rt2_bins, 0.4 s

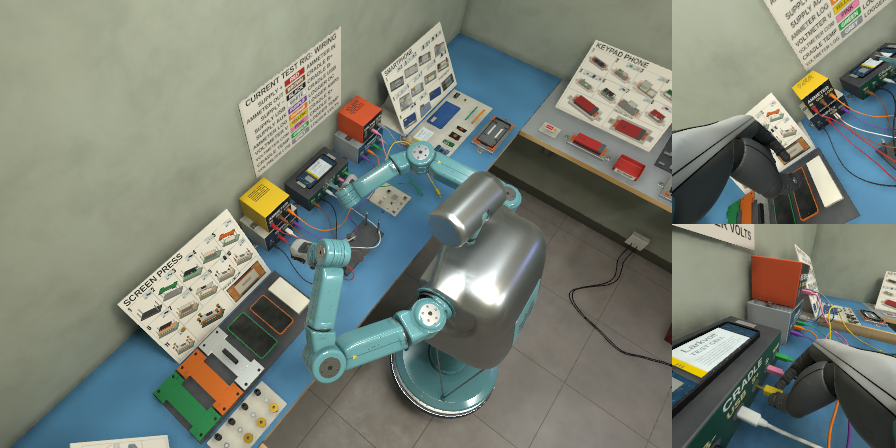R 662 -121 43, 54 -3 -84, -6 -100 0, 1, tips 16 34 124, 16 56 125, 6 45 62. L 469 309 305, 1 -3 -100, -100 -7 0, 11, tips 15 -28 125, 15 -66 125, 6 -43 74. Base. Camera 38 742 1474, 32 -43 -85, -81 -59 -1

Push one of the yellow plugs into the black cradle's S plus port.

0 130 128 128 128 128 128 255 128 128 128 128 128 128 128 128 128 128 128 128 128 128 128 225 128 128 128 128 128 128 128 128 128 128 128 128
